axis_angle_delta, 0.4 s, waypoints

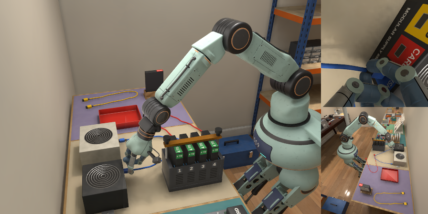R 642 108 58, 42 0 -91, 91 1 42, 21, tips 0 28 102, 10 -10 143, -10 -10 143. Base. Camera 688 898 757, -18 -85 -49, -98 22 -2

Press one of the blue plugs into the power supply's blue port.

position: 1.0 0.0 0.2; rotation: 0.13 -0.99 0.01 1.5; gripper: 0.8; thumb: 0.0 0.0 -0.1; index: -1.7 0.7 -0.5; middle: 1.8 0.7 -0.6
base: 0.0 0.0 0.0
